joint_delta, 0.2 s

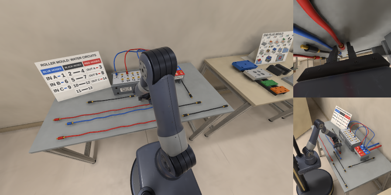R joints -15 41 101 -50 63 -42, 449 -57 816, 1 -71 -71, 100 1 0, 30. Torso joints 404. Base. Head -11 50. Camera 16 139 1425, 62 -13 -77, -20 -98 0

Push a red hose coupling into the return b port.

R499502500500500502470
